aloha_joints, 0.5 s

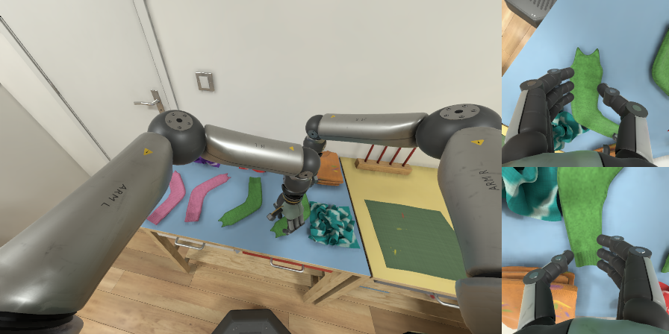R joints 103 28 -125 78 -64 17 53, 618 -242 831, 0 0 -100, 5 100 0, 36, tips 0 -27 145, 23 26 146, 0 26 146, -23 26 146. L joints 99 -14 -112 80 -68 13 36, 451 -140 831, -1 1 -100, 85 52 0, 36, tips 0 28 145, 23 -25 147, 0 -25 147, -23 -25 147. Torso joints 680. Base. Camera 138 -4 1412, 72 -2 -69, -3 -100 0
[1.736, -0.240, -1.950, 1.401, -1.187, 0.230, 0.633, 0.28, 0.000, 0.028, 0.145, 0.023, -0.025, 0.147, 0.000, -0.025, 0.147, -0.023, -0.025, 0.147, 1.795, 0.491, -2.175, 1.354, -1.123, 0.297, 0.923, 0.28, 0.000, -0.027, 0.145, 0.023, 0.026, 0.146, 0.000, 0.026, 0.146, -0.023, 0.026, 0.146, 0.680, 0.000, 0.000, 0.000]

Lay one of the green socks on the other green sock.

[1.693, -0.248, -1.978, 1.380, -1.163, 0.198, 0.632, 0.29, 0.000, 0.028, 0.145, 0.023, -0.026, 0.147, 0.000, -0.026, 0.147, -0.023, -0.026, 0.147, 1.749, 0.484, -2.176, 1.335, -1.090, 0.267, 0.921, 0.28, 0.000, -0.027, 0.145, 0.023, 0.025, 0.147, 0.000, 0.025, 0.147, -0.023, 0.025, 0.147, 0.680, 0.000, 0.000, 0.000]
